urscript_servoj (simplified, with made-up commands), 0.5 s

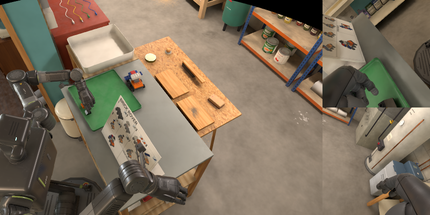R joints 129 20 -81 50 -97 94 -151, 602 -172 447, 0 0 -100, 100 0 0, 96, tips 15 -12 123, 21 106 124, 4 106 125, -13 107 122, -28 104 102. L joints 99 130 -98 120 121 -76 -76, 167 461 52, 0 0 -100, -49 87 0, 28, tips 15 -17 124, 15 -76 125, 6 -43 74, -10 -40 66, -21 -39 59. Torso joints 245. Base. Camera 531 -422 1298, 6 58 -81, 100 -3 6
right: servoj([2.2480, 0.3539, -1.4118, 0.8697, -1.6964, 1.6470, -2.6330])
right: rq_move(0)
right: set_thumb([0.015, -0.012, 0.123])
right: set_index([0.021, 0.106, 0.124])
right: set_middle([0.004, 0.106, 0.125])
right: set_ring([-0.013, 0.107, 0.122])
right: set_little([-0.028, 0.104, 0.102])
left: servoj([1.7201, 2.2759, -1.7086, 2.0928, 2.1133, -1.3345, -1.3350])
left: rq_move(181)
left: set_thumb([0.015, -0.017, 0.124])
left: set_index([0.015, -0.076, 0.125])
left: set_middle([0.006, -0.043, 0.074])
left: set_ring([-0.010, -0.040, 0.066])
left: set_little([-0.021, -0.039, 0.059])
set_torso([0.245])
set_base([0.000, 0.000, 0.0000])

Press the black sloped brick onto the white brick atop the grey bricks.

left: servoj([1.7221, 2.2701, -1.7876, 2.0831, 2.0847, -1.2780, -1.3735])
left: rq_move(193)
left: set_thumb([0.015, -0.019, 0.124])
left: set_index([0.015, -0.074, 0.125])
left: set_middle([0.006, -0.044, 0.074])
left: set_ring([-0.010, -0.040, 0.065])
set_base([0.000, 0.000, -0.0001])
